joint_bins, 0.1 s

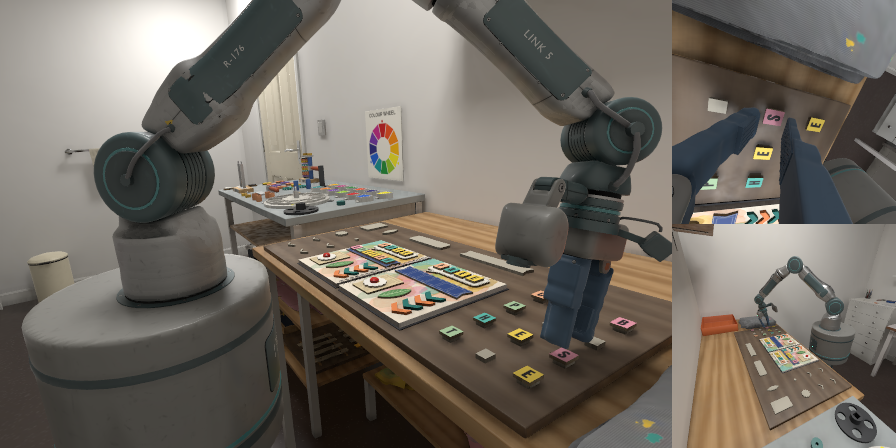R joints 21 44 93 -11 56 -121, 523 -232 56, -26 -7 -96, -92 -29 27, 31. Torso joints 136. Camera 186 -606 319, 17 96 -23, 98 -19 -7

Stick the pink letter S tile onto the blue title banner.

128 128 128 127 128 128 89 128
